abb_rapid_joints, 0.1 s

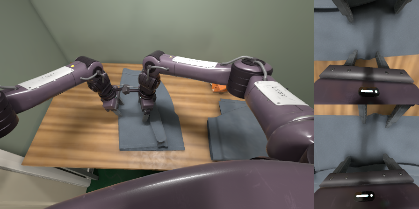R joints 66 23 -86 74 -69 -11 46, 511 -44 848, 0 21 -98, 100 -1 0, 100. L joints 75 16 -101 60 -63 6 28, 547 58 838, -5 -21 -98, -96 27 -1, 55. Torso joints 797. Base. Head -14 57. Camera 124 -18 1494, 52 -13 -84, -25 -97 0
T_ROB_R: MoveAbsJ [66.2,22.8,-85.7,74.0,-68.9,-11.4,46.4], vmax, fine, tool0;
T_ROB_R: g_MoveTo 100.4;
T_ROB_L: MoveAbsJ [75.2,16.2,-101.3,59.8,-63.1,6.1,28.4], vmax, fine, tool0;
T_ROB_L: g_MoveTo 55.1;
Set_torso [797.1];
Set_base [0.0,0.0,0.0];
Set_head [-14.4,57.3];

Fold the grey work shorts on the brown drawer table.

T_ROB_R: MoveAbsJ [66.2,22.7,-85.7,73.8,-68.9,-11.3,46.3], vmax, fine, tool0;
T_ROB_L: MoveAbsJ [74.9,15.7,-101.6,58.7,-63.2,6.5,28.1], vmax, fine, tool0;
Set_head [-14.4,57.2];
